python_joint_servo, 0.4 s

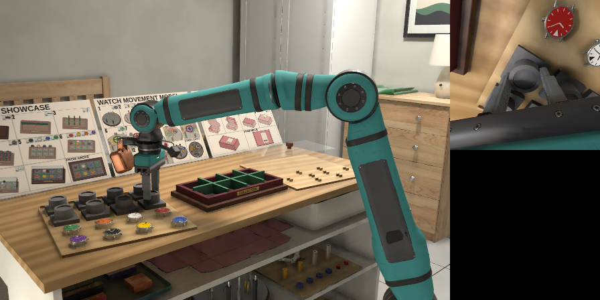R joints -9 14 89 0 77 -1, 786 111 48, 0 0 -100, -18 98 0, 47. Base. Camera 47 1175 485, 42 -88 -23, -90 -43 1
arm.servo_j([-0.153, 0.242, 1.558, -0.004, 1.337, -0.023])
arm.gripper.move(0.047)
base.move(0.000, 0.000, 0.000)

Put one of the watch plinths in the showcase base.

arm.servo_j([-0.152, 0.236, 1.530, -0.004, 1.373, -0.024])
arm.gripper.move(0.043)
